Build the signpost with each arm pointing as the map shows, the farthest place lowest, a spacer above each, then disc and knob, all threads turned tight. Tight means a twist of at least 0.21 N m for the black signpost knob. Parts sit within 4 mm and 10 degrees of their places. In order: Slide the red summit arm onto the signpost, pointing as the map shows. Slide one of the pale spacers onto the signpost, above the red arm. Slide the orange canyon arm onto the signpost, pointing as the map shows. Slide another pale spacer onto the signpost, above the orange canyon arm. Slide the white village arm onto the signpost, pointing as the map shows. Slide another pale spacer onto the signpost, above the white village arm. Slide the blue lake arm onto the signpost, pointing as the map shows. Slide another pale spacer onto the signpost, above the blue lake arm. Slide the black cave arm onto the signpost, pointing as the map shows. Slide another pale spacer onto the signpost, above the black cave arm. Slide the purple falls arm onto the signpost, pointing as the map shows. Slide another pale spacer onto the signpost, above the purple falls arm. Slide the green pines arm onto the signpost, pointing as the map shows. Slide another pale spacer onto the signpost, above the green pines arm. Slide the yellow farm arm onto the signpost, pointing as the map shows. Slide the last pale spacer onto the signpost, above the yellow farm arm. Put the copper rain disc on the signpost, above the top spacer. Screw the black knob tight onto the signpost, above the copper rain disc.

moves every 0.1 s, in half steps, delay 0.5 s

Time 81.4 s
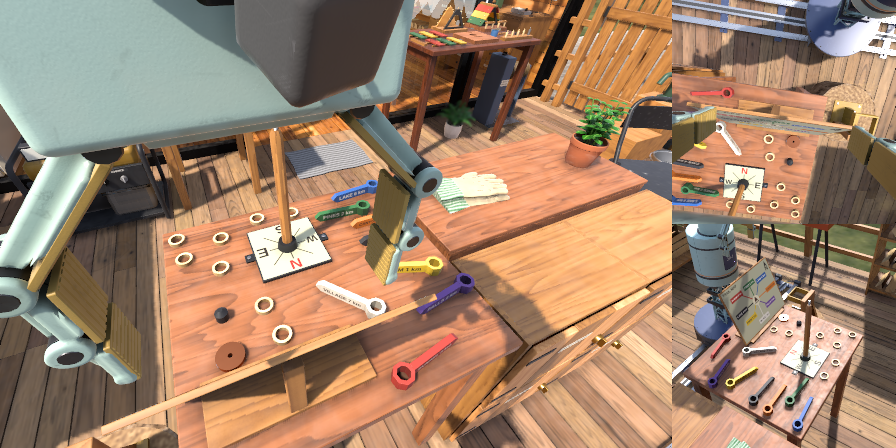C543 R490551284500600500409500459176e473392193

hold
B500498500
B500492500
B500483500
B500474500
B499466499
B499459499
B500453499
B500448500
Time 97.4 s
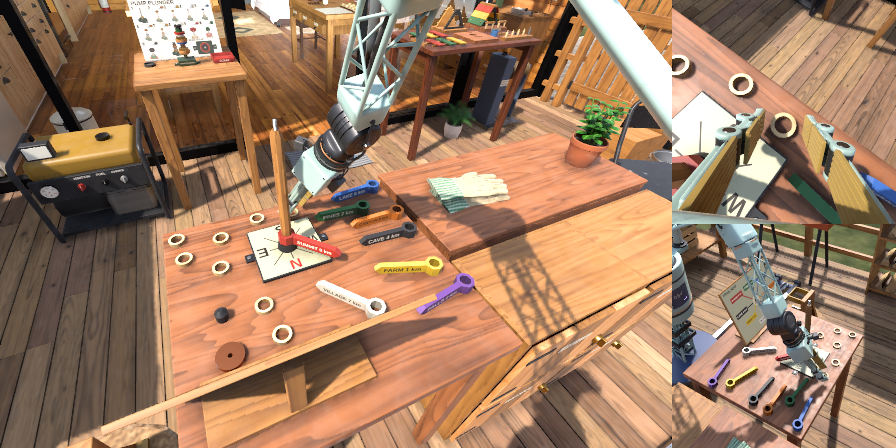C543 R476642426457585530558501581058e530474332

R500500500500500500490
R500500500500500500490
R500500500500500500490
hold
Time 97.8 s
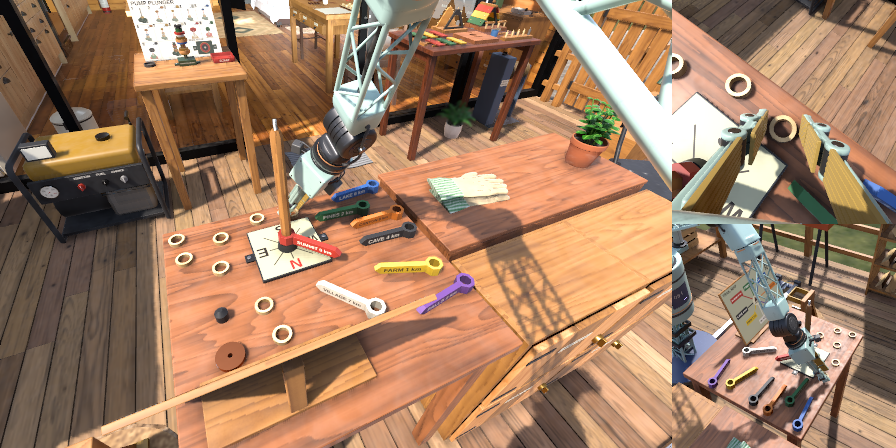C543 R474644427457585530558500581042e529477333

R500500500
hold
hold
R500480500
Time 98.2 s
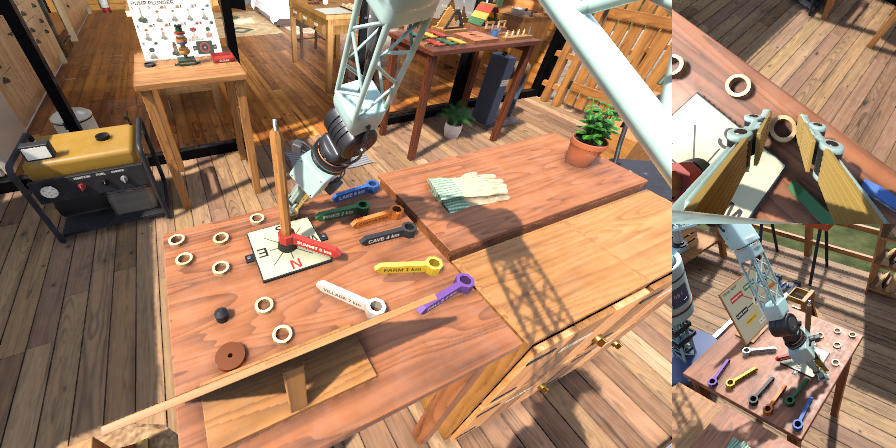C543 R474644427457585531558500581039e529477333

R500460500
R500440497500494500500
R500430500500488500500
R500408500500476503500
R500388500502464506500
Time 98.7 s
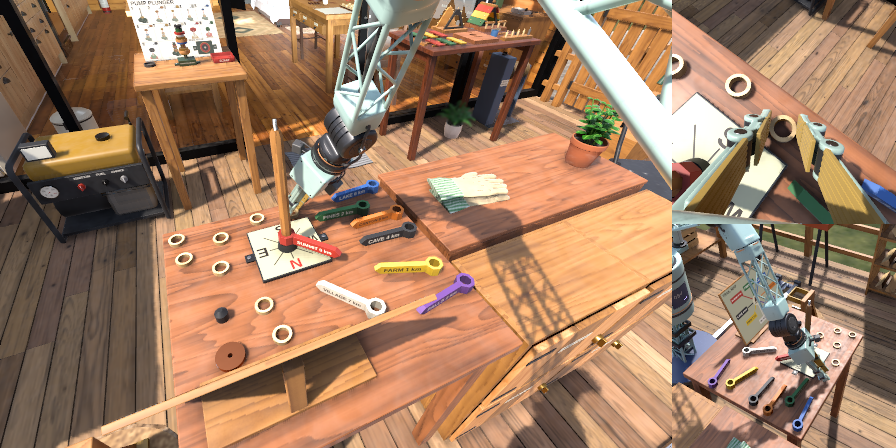C543 R474644427457585531558500581039e529477333

R503374498501454509500
R505366497501448512500
R505364489499444513500
R503366483498444511500
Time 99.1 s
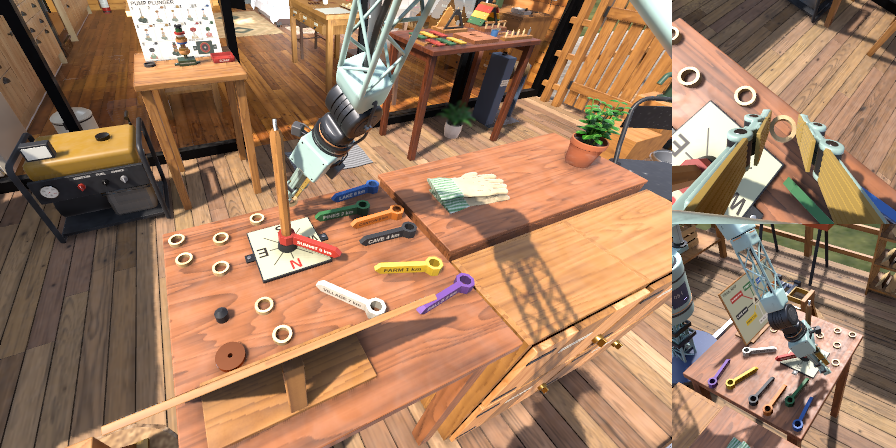C543 R474630427455584529553499585039e530469329

R503366473497442510500
R503366466496440508500
R505372455495438503500
R503380444497438500500
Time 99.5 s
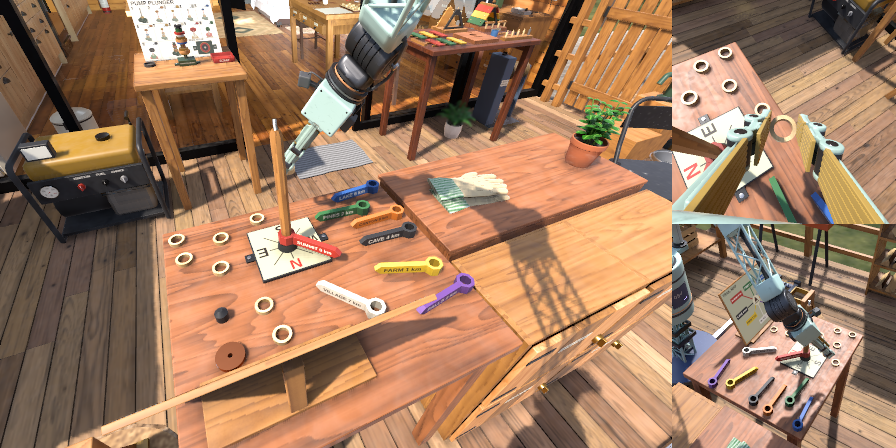C543 R475602426444582514522498598039e539459325

R502388430501436494500
R501402421501436492500
R498432421502438489500
R497466429500442490500
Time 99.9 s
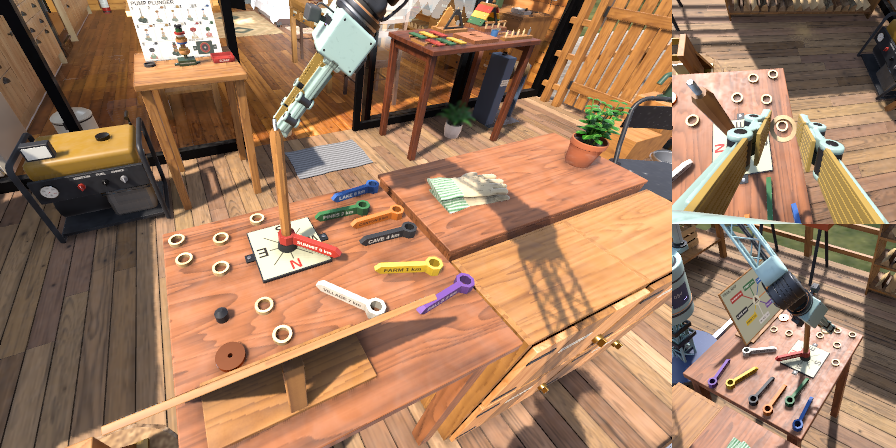C543 R476570418441580486474498597039e544455323

R496498449498456494500
R497514471496470498500
R500514486
hold
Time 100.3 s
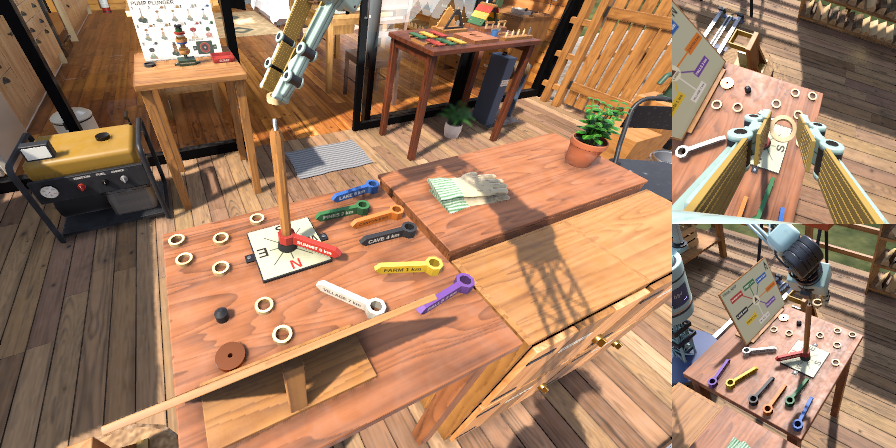C543 R476550404455583468439497579039e539452320

hold
hold
hold
hold
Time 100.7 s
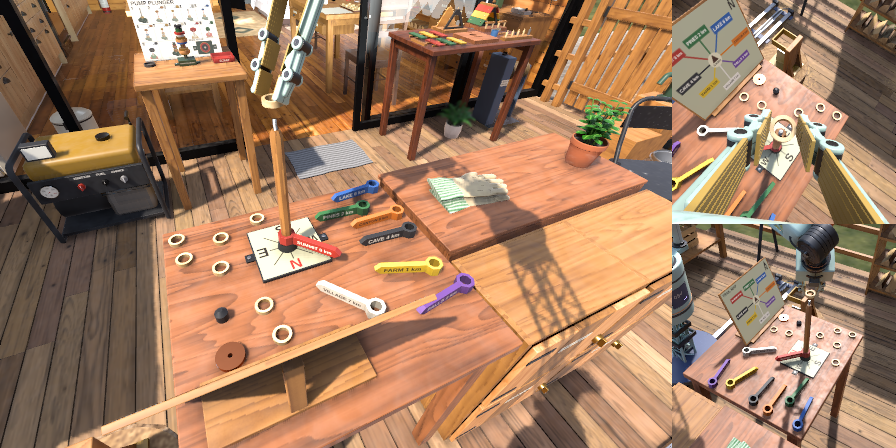C543 R475550395469585457419500559039e532453319

R498518501500498500500
R498538501
R498552501
R502550499502500499500
R500542500
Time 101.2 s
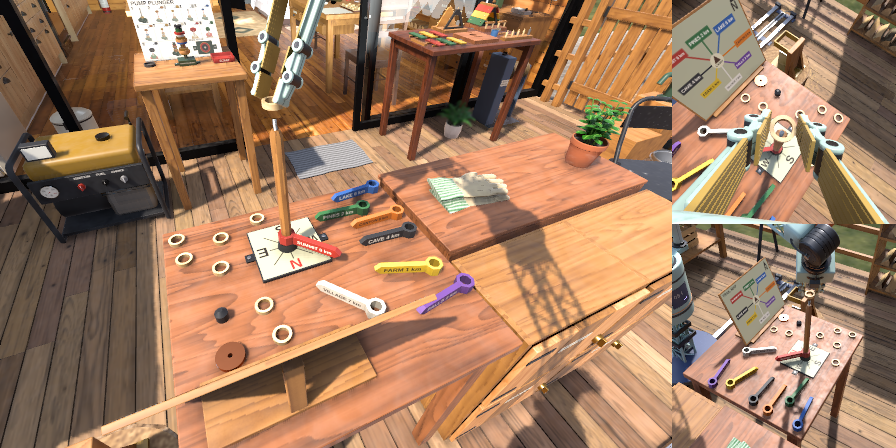C543 R475550395469585457419500559039e532453319

R500532500
R501530502
R502532499
R500546500
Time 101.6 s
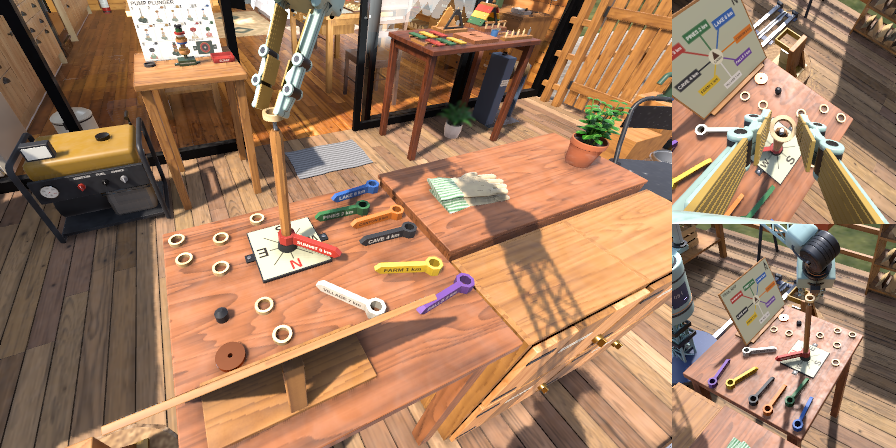C543 R475556395469584456418500558039e531456321

R500560500
R500578500
R500588500
R500594503
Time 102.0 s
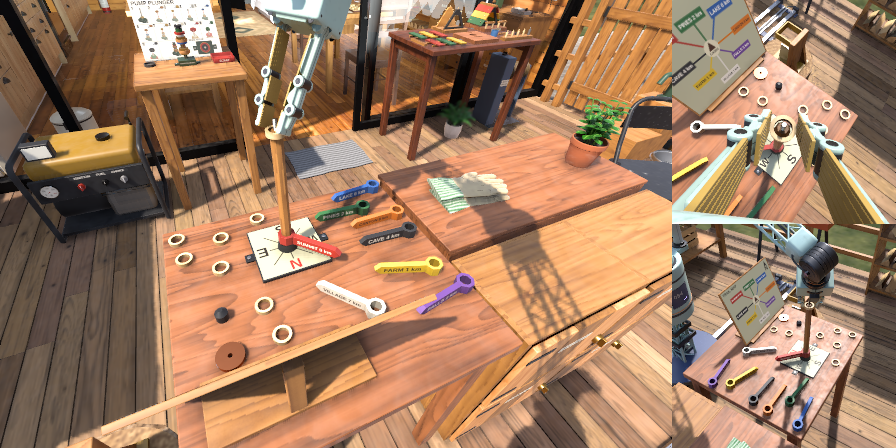C543 R475566395469585457418500558039e530458322

R500594500
R500592500
R500592500
R500592500
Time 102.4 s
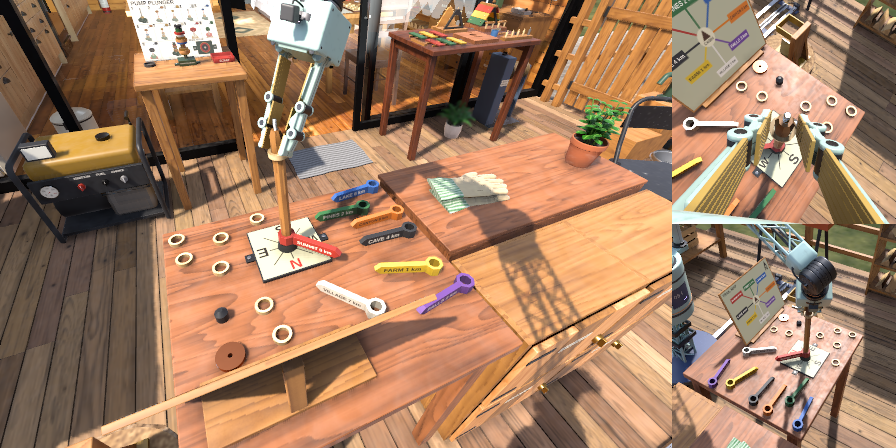C543 R475578394470585457418500558039e530463325

R500592500
R500586500
R500578500
R500558500
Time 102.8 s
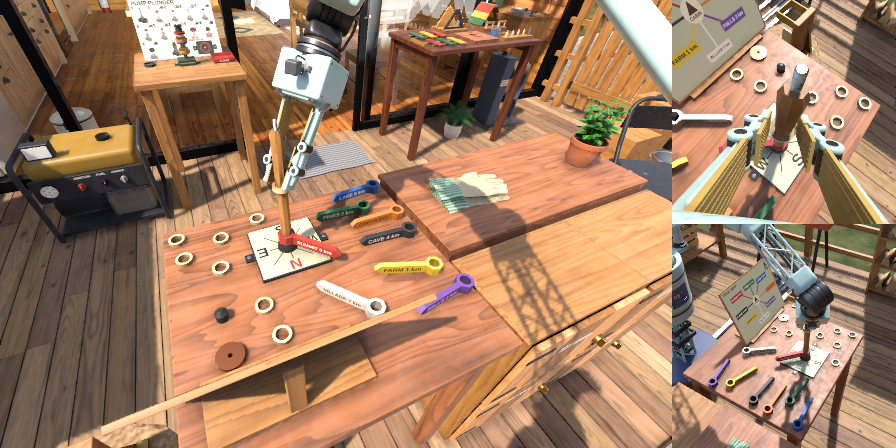C543 R475598395469585456418500558039e528472330

R500540500
R500526500
R500520500502500499517
hold
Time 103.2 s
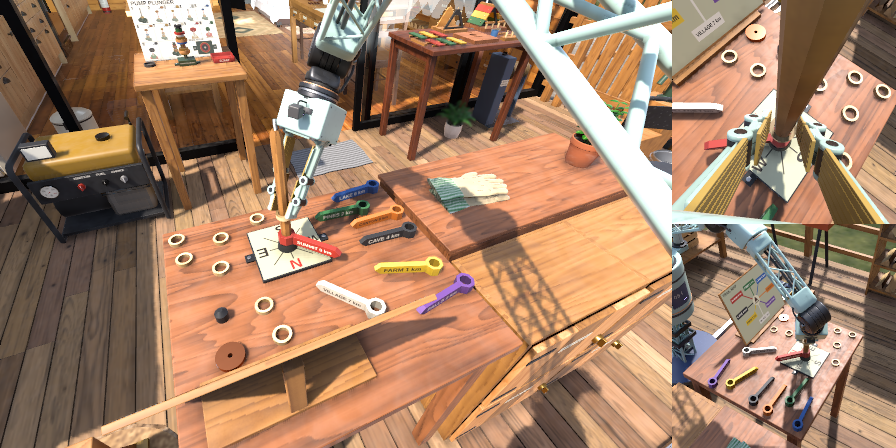C543 R475618395470585456418500558039e527483335

hold
hold
hold
hold
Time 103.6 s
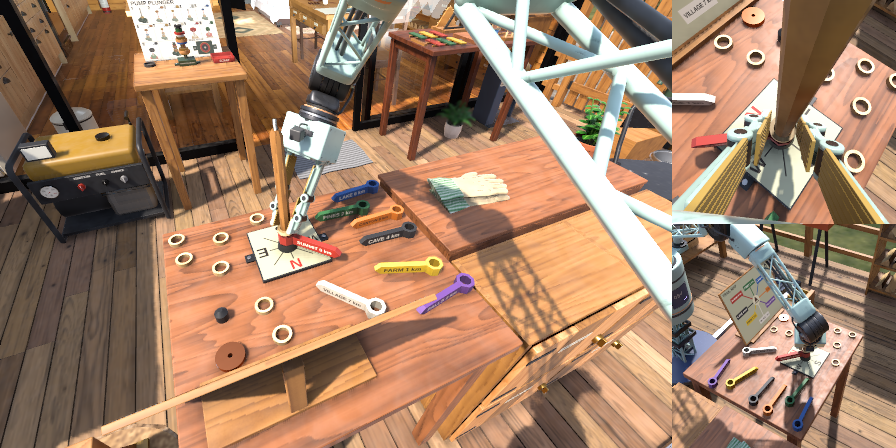C543 R475628395469585457418500558039e526489337

R508486511
R516470523
R521458529
R523454533500498500500
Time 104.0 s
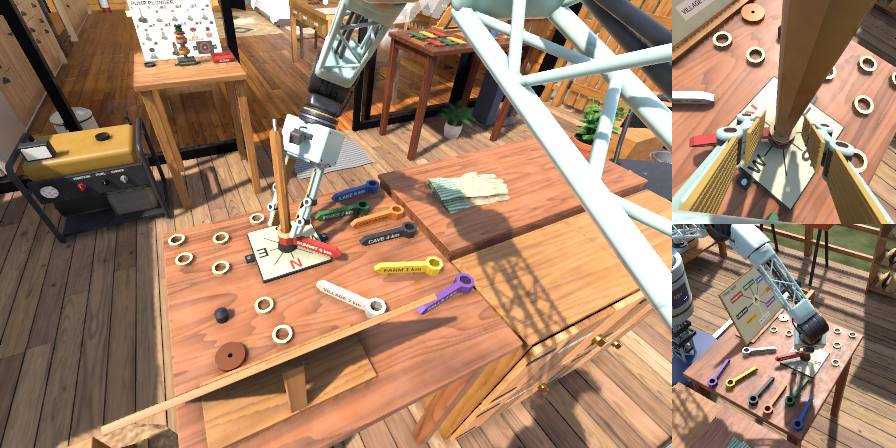C543 R475630395470585457418500558056e526489338

R531454537502482499500
R539462541505460497496
R550484540511436495500
R562504537518420495493
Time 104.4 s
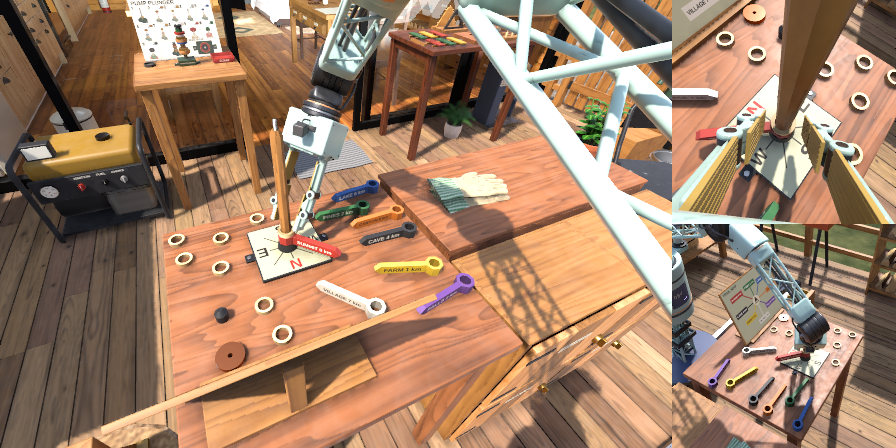C543 R477625398470585457418500558056e527489338

R568518531521412495500
R568526523522410497497
R570532519522408499500
R573530517518408502497
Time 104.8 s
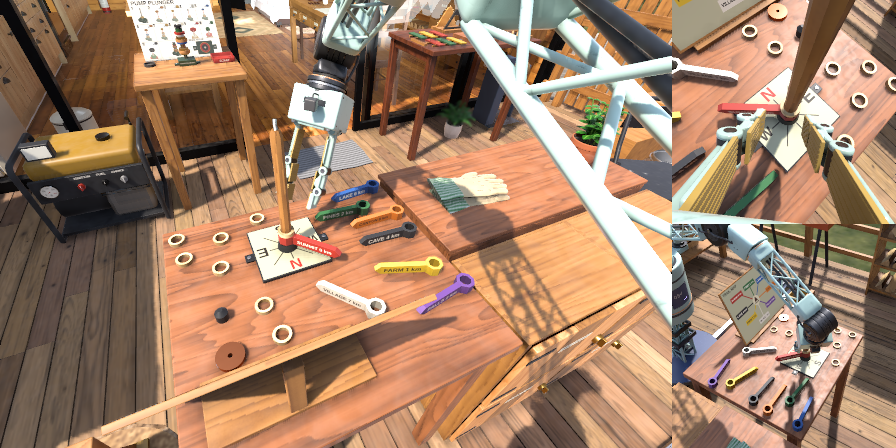C543 R485616406480587455408499540056e529492339

R572524516514408502500
R572520516508406501500
R574512514505406497500
R572510516503406493500
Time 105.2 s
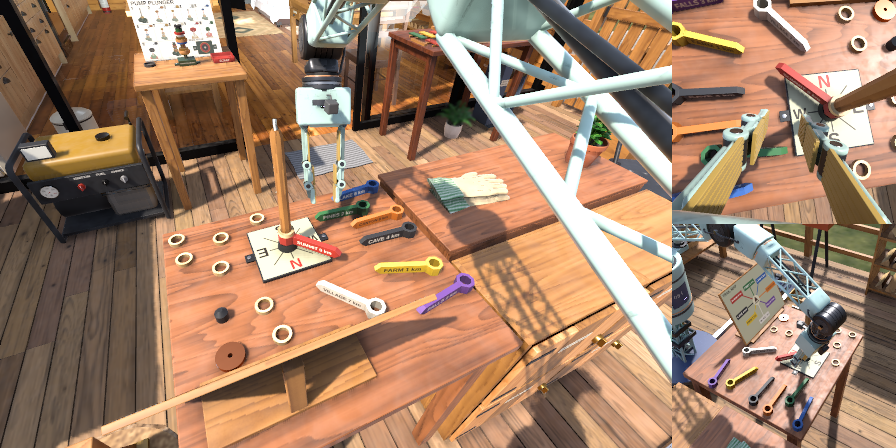C543 R500620412506593465403498477046e524494339

R566510515500408490500
R561512518502408489497
R551522518503414490500
R539526517503426493500
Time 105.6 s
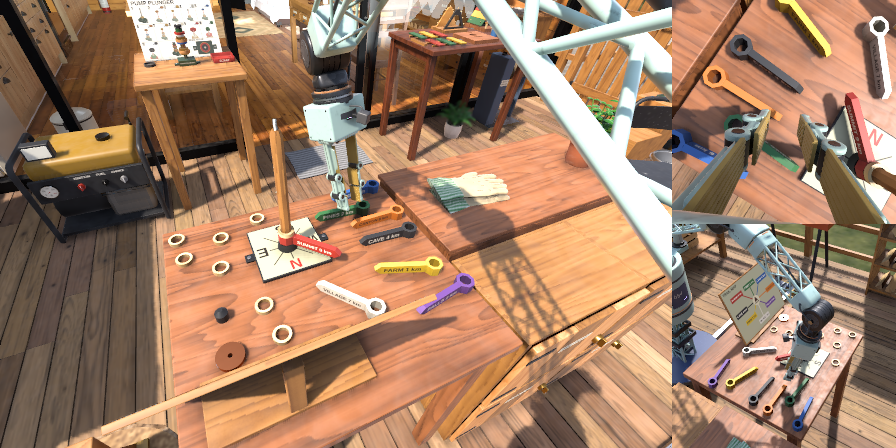C543 R518625416523596484447498415043e526481334

R525526512502444496500
R515520507502464499500
R507508503500482500500
hold
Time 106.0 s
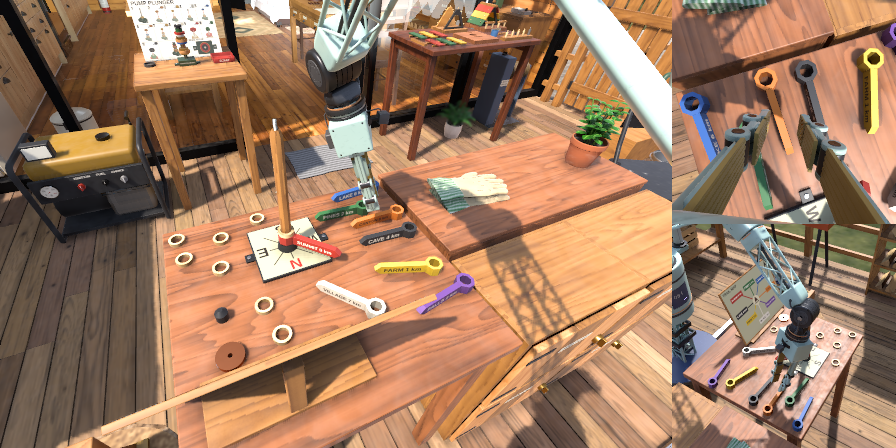C543 R531628420533594503512500401043e528472330

hold
hold
hold
R504516502
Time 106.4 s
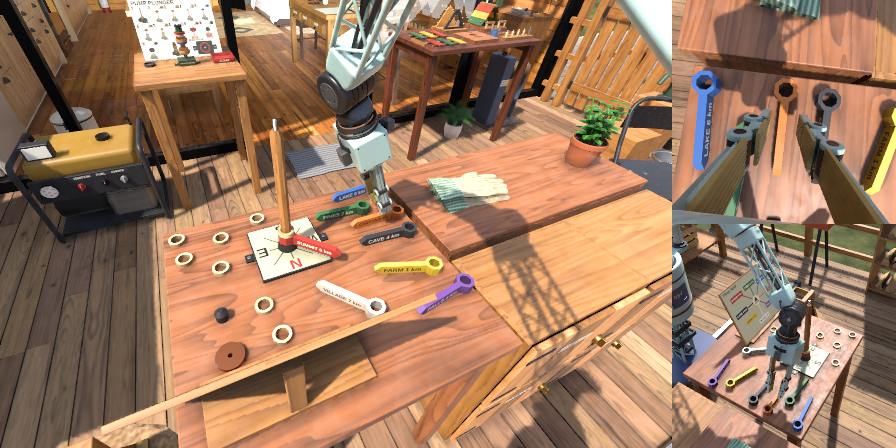C543 R535633422531594513541500409040e530470329

R508530504
R513542508
R515542507503500500500
R512536506
R510524503501500502460
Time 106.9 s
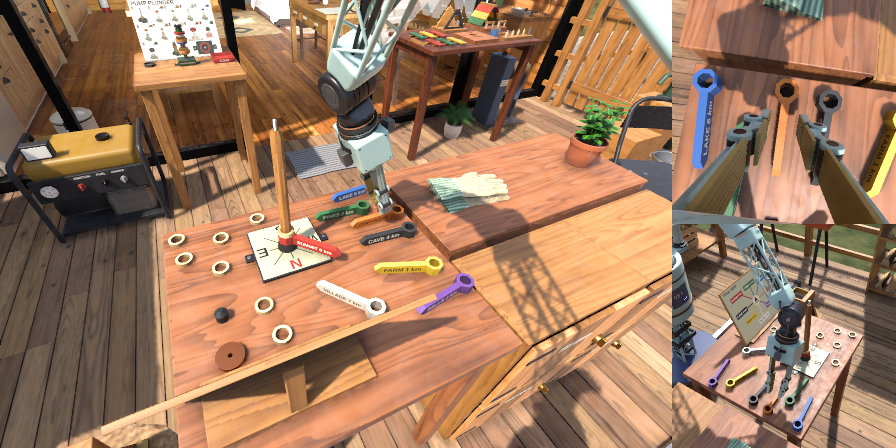C543 R535634422531594513541499409040e530471330

R504512502500500500500
hold
R500500500
hold
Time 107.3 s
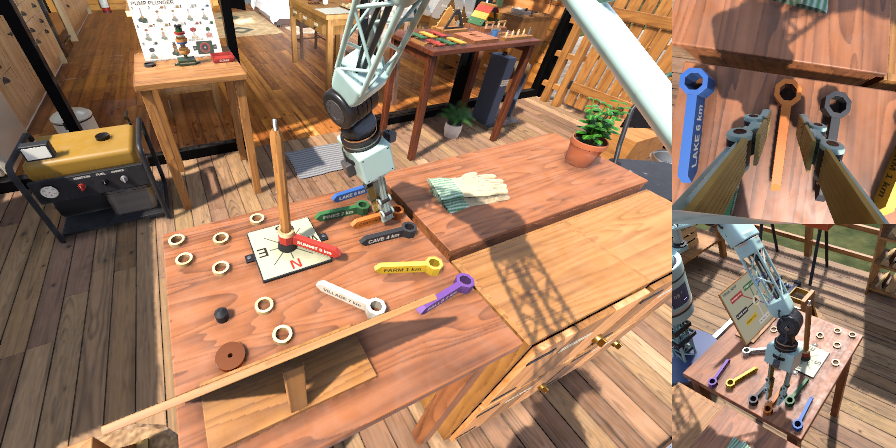C543 R538642423531594513540500409040e531476333

hold
hold
hold
hold
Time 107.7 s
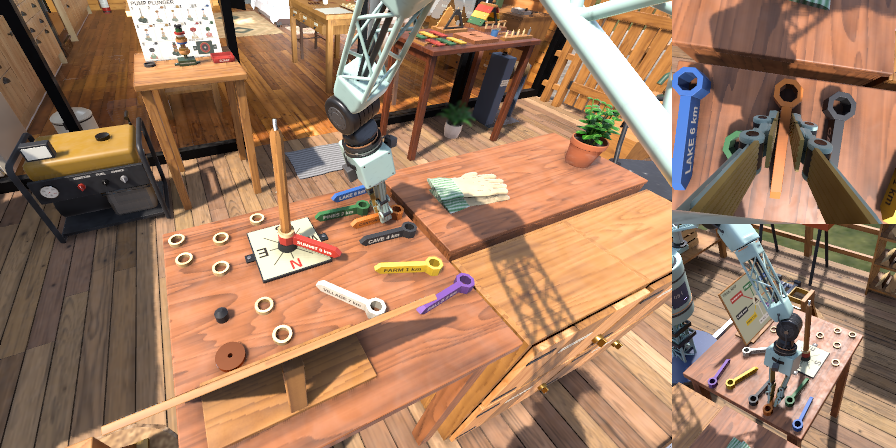C543 R538644423531594514540500409013e531478334

R500482500
R500460500
R497440500
R493432500500502500500
R478416501497504500500
R462398505499504498500
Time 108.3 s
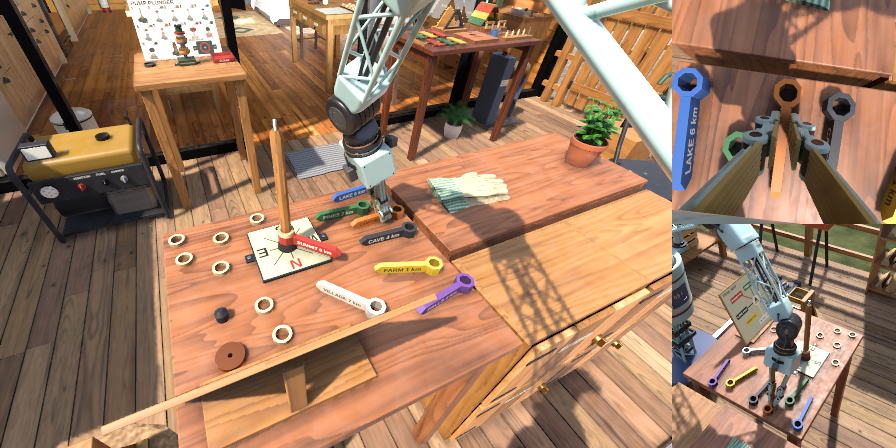C543 R539643423531594514540500409013e531477333

R445390502499504498500
R434388500499504498500
R427392497
R424394492
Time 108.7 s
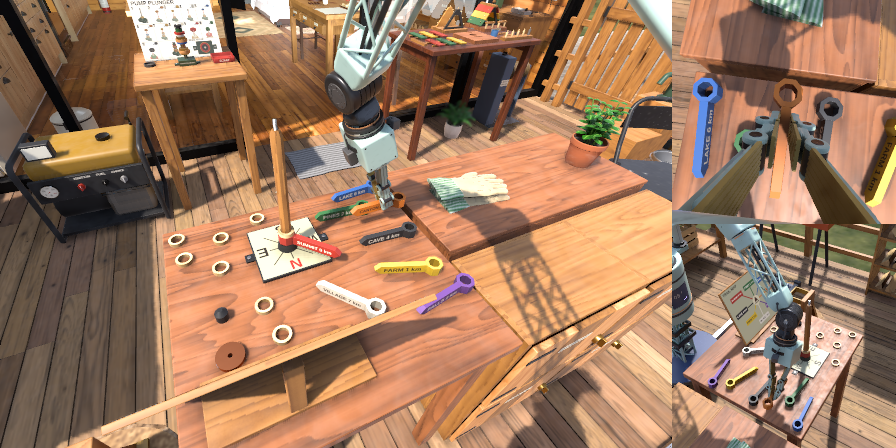C543 R537630423531594514540501408013e532470330

R422396489499502498500
R418398484
R418402477
R416404471
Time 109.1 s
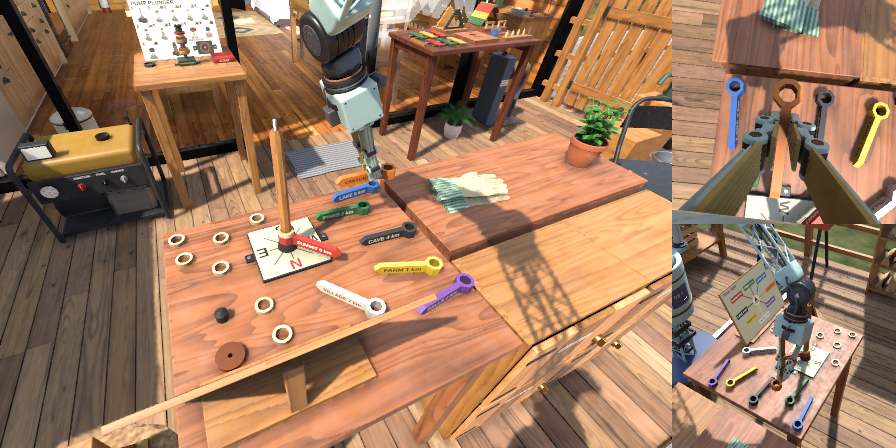C543 R525606424532594514538501407013e527459322

R415408466500498500500
R415410459
R414412450499498498500
R413418446497498500500
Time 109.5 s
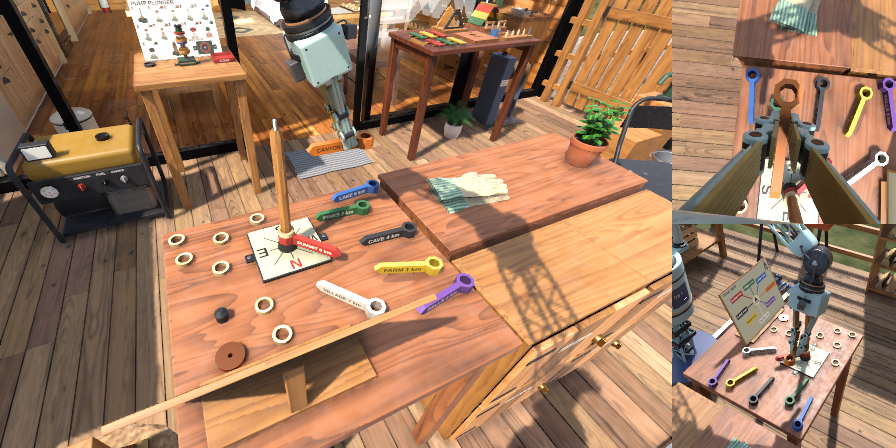C543 R508584421532594513537500407013e520451313

R416428436497498500500
R420438427497496500500
R426460422
R438484429498498501500
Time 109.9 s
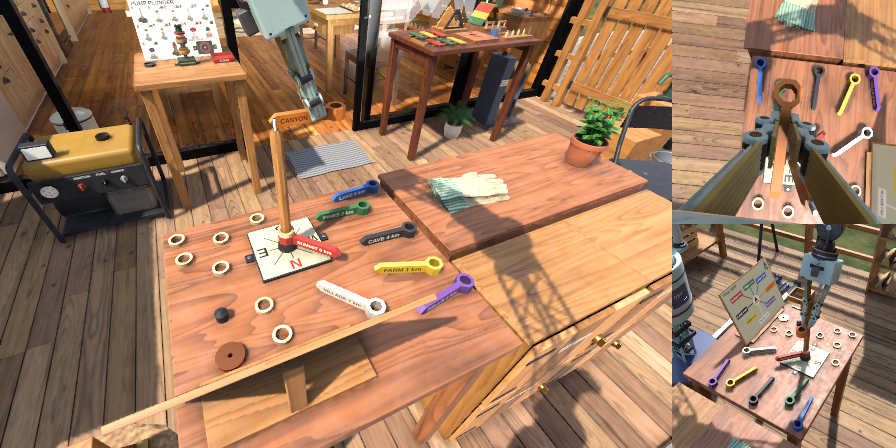C543 R489563413532594514538501407013e512443304

R460508450497500502500
R481518469495502503500
R494518487
R498508497
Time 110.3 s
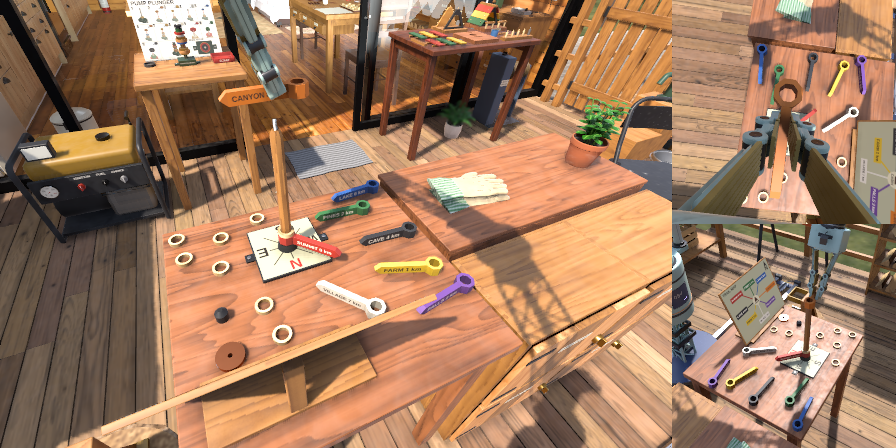C543 R469547397533593515541501409013e503434289

hold
hold
R500522500
R498542501
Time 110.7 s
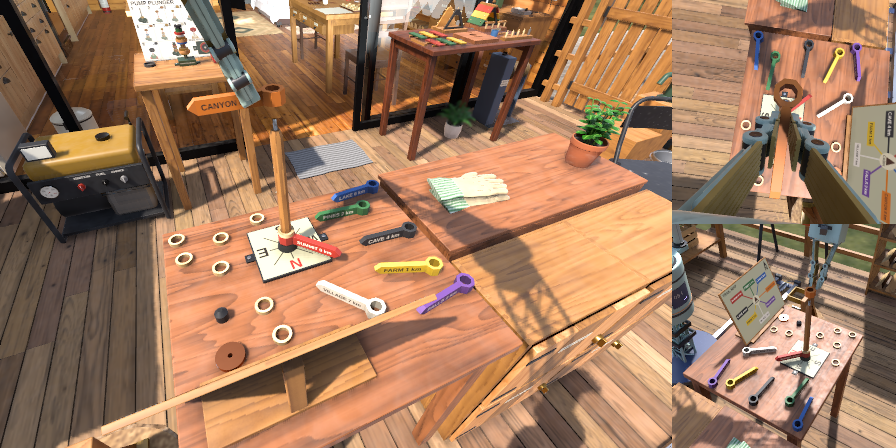C543 R464549389532594514541500409013e501432285

R498554501502502499500
R499550498
R500542500
R500536500
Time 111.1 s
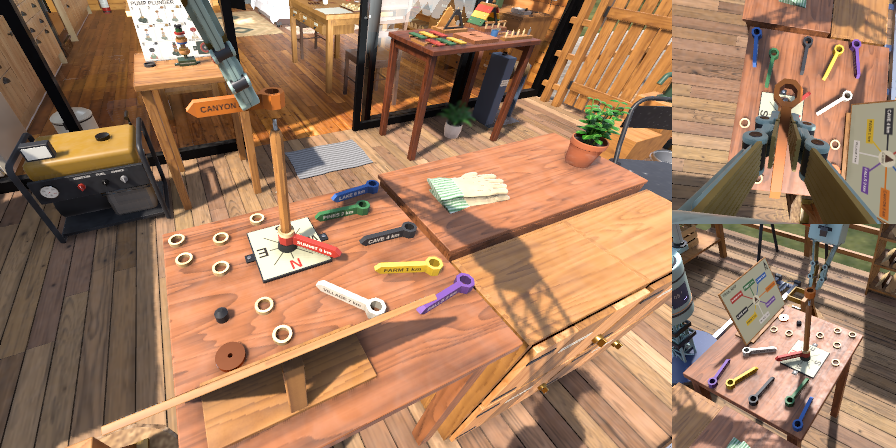C543 R463550389531594513540500408013e501432286

R502534499
R500538500
R500556500
R500576500
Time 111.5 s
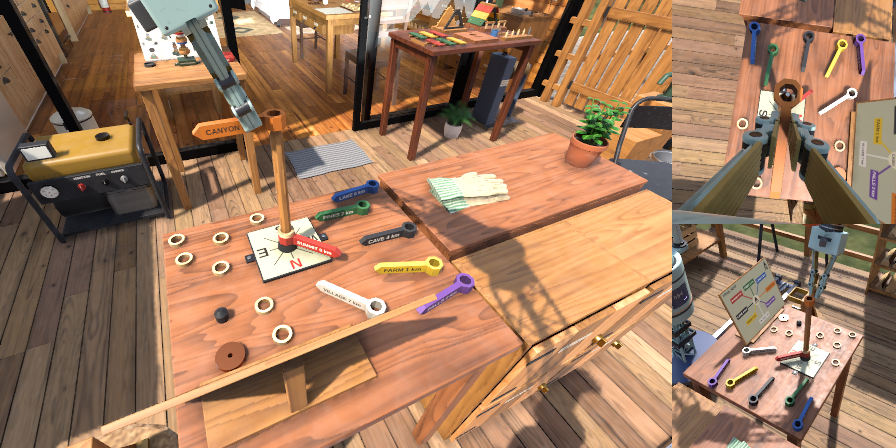C543 R463561389532594514539500408013e499436288

R500592500
R500596500
R500598500
R500600500
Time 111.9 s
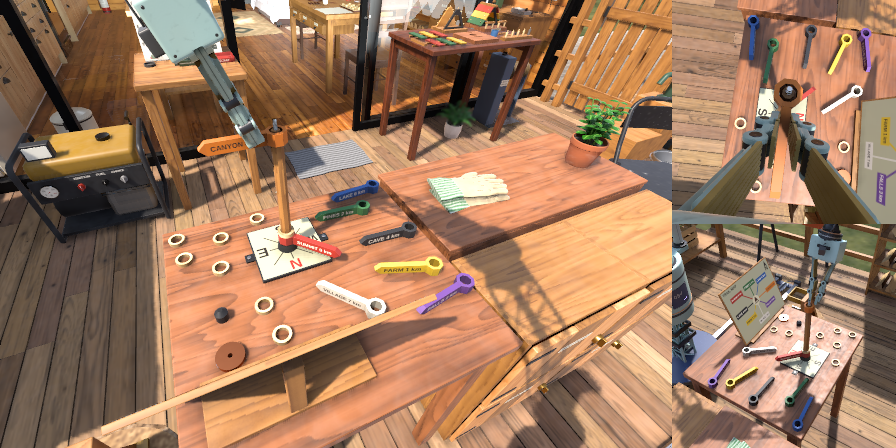C543 R463569389532594514539500408013e497438290

R500598500
R500598500
R500594500
R500588500
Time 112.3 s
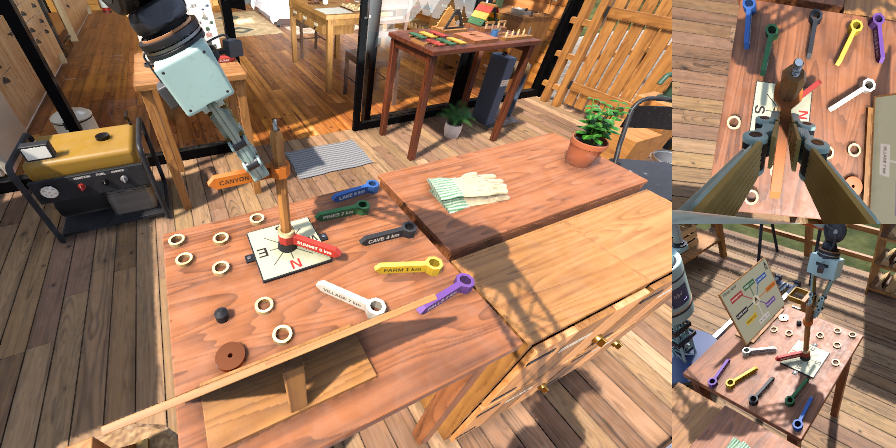C543 R463590389532594513539499408013e494446295

R500568500
R500546500
R500530500
R500522500501500502521
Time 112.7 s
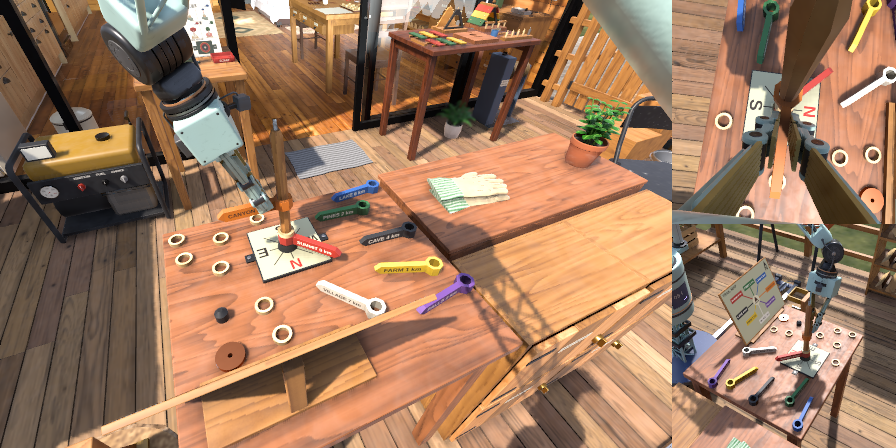C543 R463611389532594513539499408013e489457302

R500510500
R500502500
hold
hold
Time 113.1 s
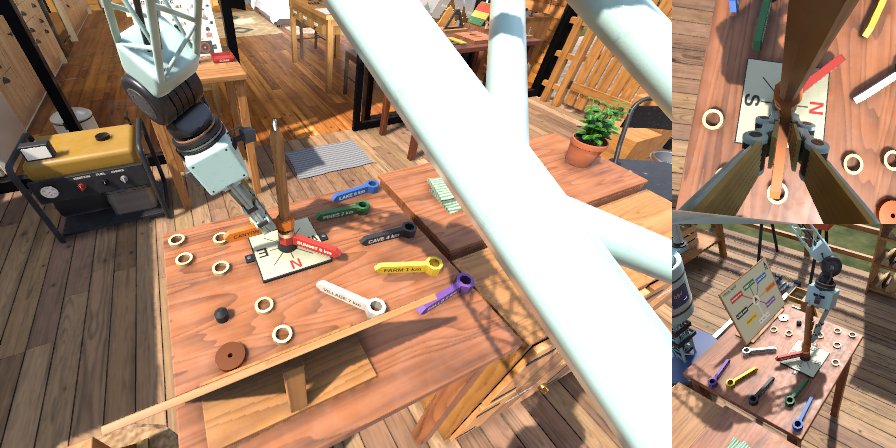C543 R463626389532594514539500408013e486466307

hold
hold
hold
R495484496
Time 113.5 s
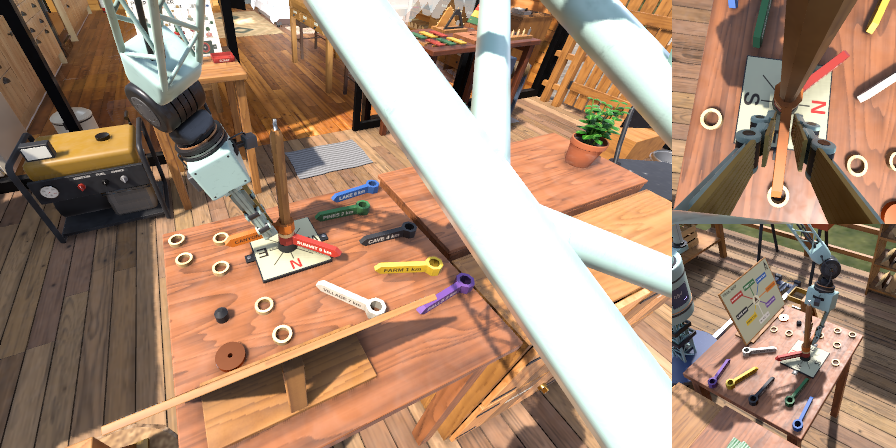C543 R463627389532594514539500408034e486467307

R488466494
R483450493500498500500
R481450497499496498505
R476456512499490496500
R469468532503480493516
R461490556506472488500
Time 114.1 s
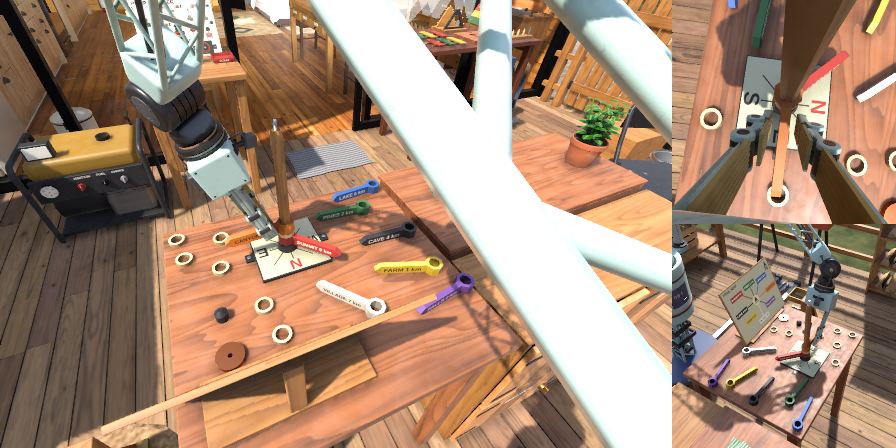C543 R463625389532594514539500408034e486464305

R456516573511464485514
R453550579514460485500
R460570575515458487500
R472578561513462491500
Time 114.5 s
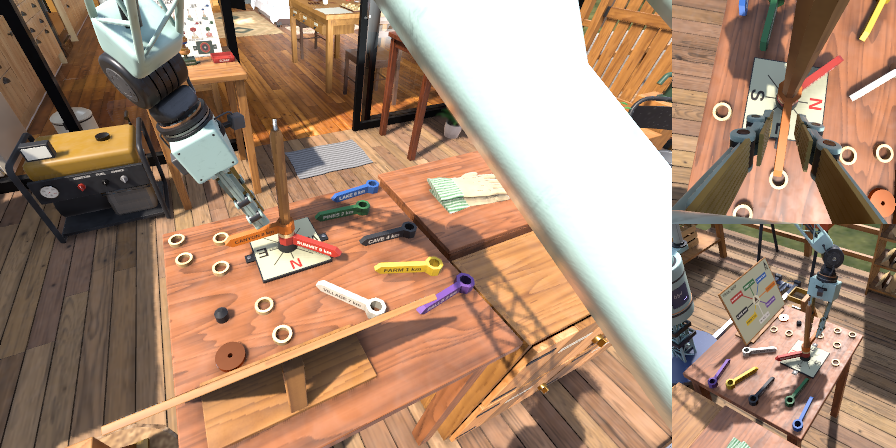C543 R458615390532593516545500411038e484462302

R485572542512468496500
R495554528510476500500
R501536519507484500500
R501518512
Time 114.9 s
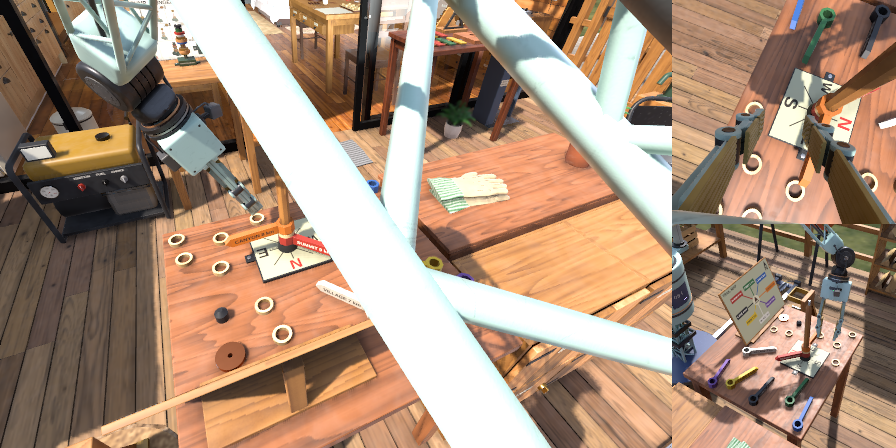C543 R449620405535589530567498425058e476476306

hold
hold
hold
R503510505501500502500
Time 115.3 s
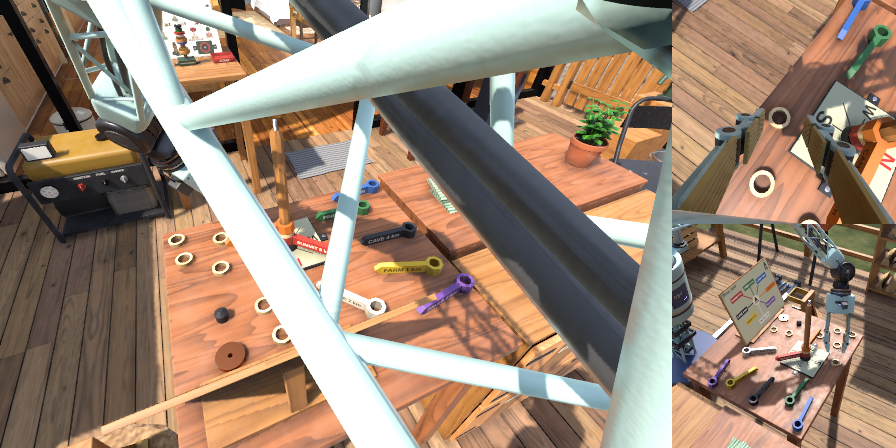C543 R446634414532585541580499440058e474484309

R508522511
R511534516
R514536517
R512530514
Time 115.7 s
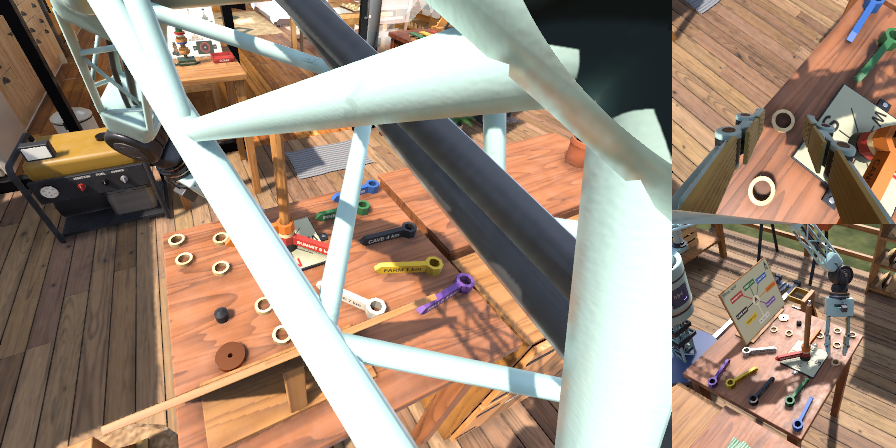C543 R446635415531585543581500442058e474484309

R507518510501500502460
R502508506501500502460
R502504503500498500460
hold
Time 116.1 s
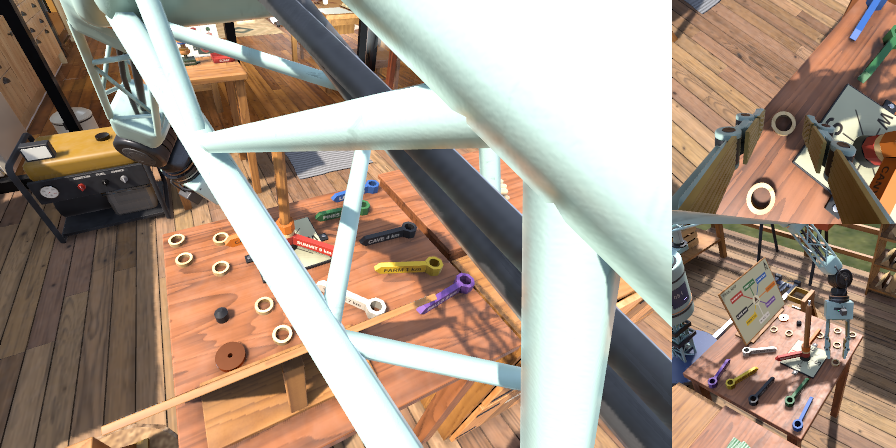C543 R448640417531585543581500442058e475489312

R500500500500500500460
R499500498500500500490
R499500498500500500490
R500500500500500500490
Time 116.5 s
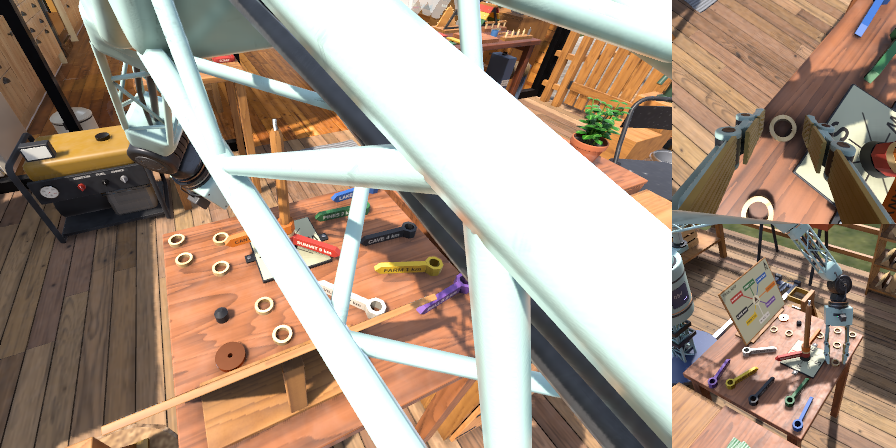C543 R449644419530585543581501441058e475491314

hold
hold
hold
R500480500
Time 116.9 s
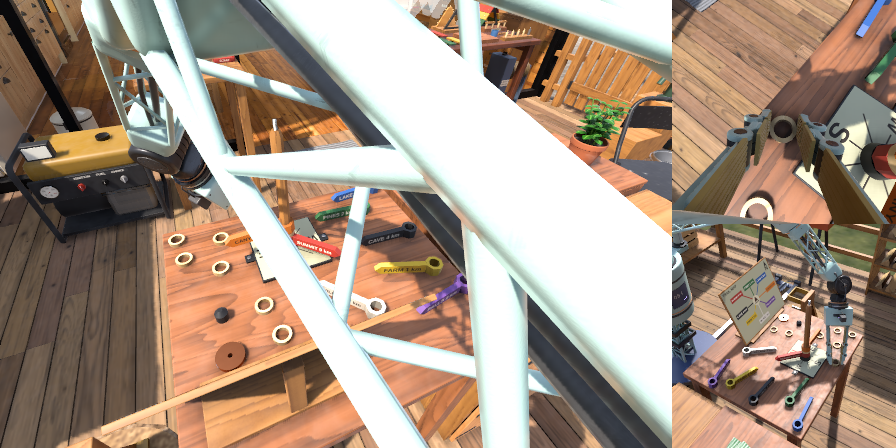C543 R450644419530585543582500442039e475491314

R500460500
R499440498500500500500
R500430500
R503408500
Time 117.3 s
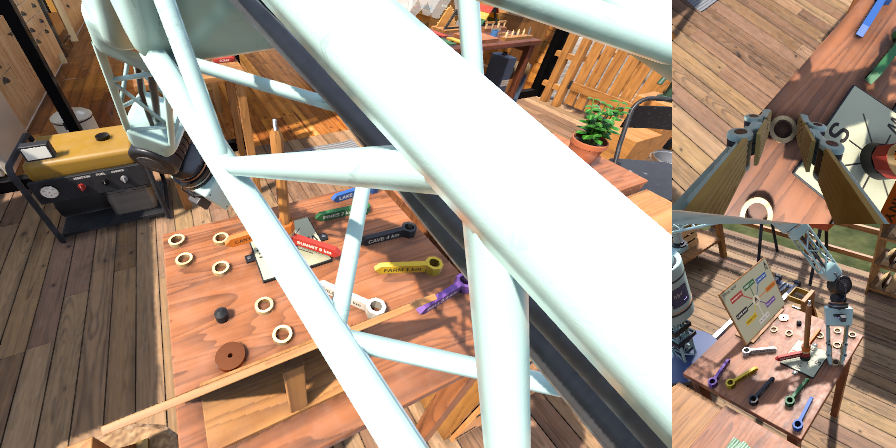C543 R450644419530585543582500442039e475491314

R505386504500500497500
R510374503500498497500
R511370502500498497500
R516368499500498497500
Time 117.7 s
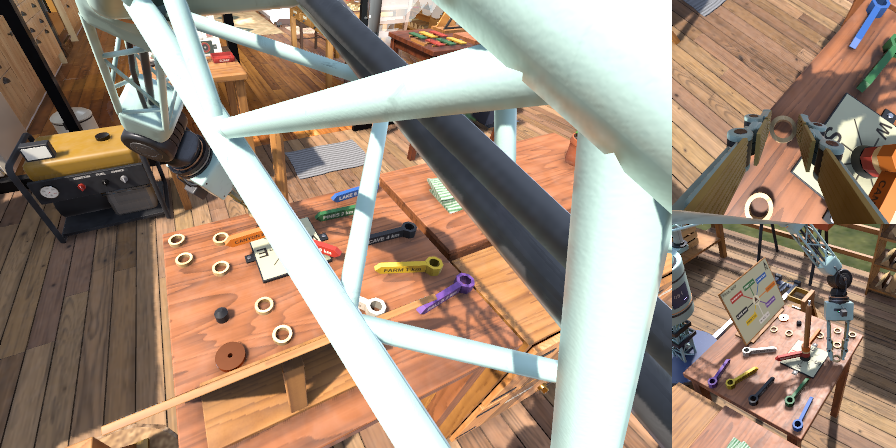C543 R449635419530585544582501443039e476485312

R520368493502498496500
R527370486502498496500
R531372481502500496500
R537376472502500496500
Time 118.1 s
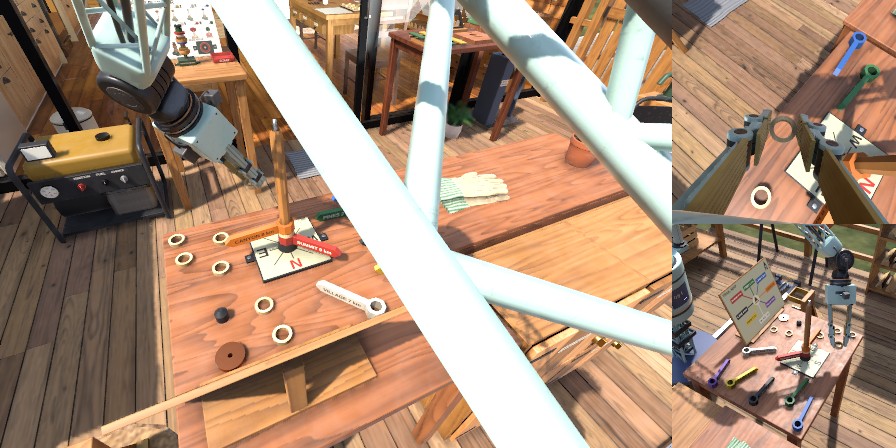C543 R451610420530584545583501444039e481470306

R541380461
R548388447
R552404434497504500500
R553430429494506499500
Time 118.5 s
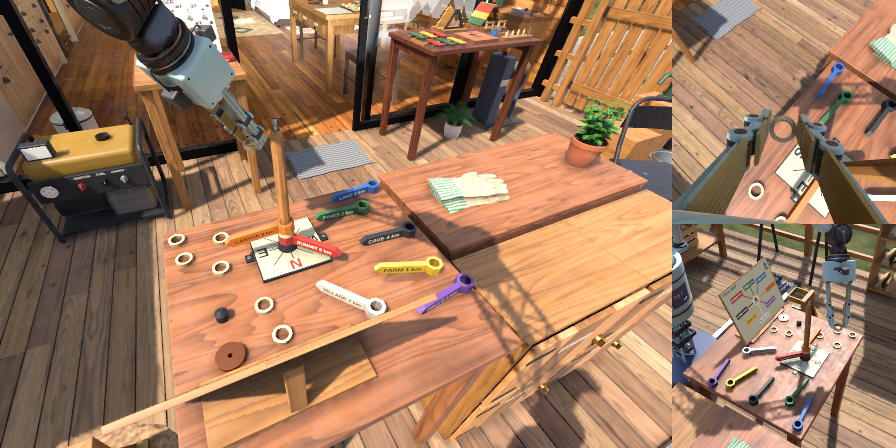C543 R457578417529583548584502446039e491447294

R548458430493508500500
R532490448491508501500
R519510467490508500500
R508514487
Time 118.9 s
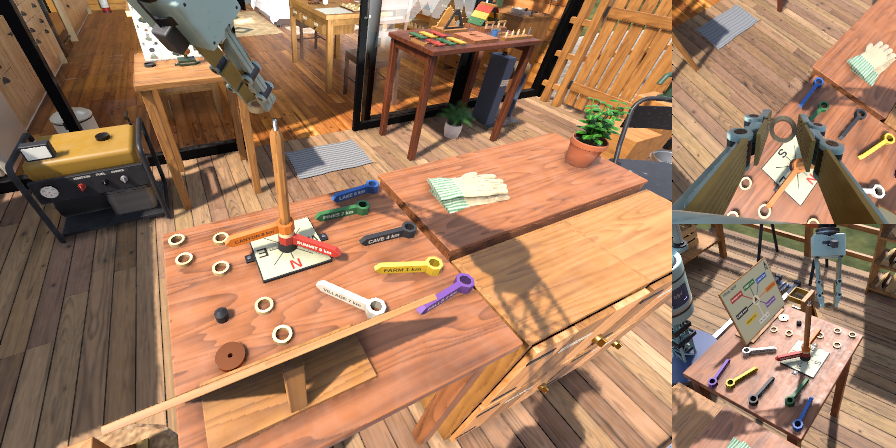C543 R466554405529582550585502447039e502427280

hold
R500502500500502500500
hold
hold
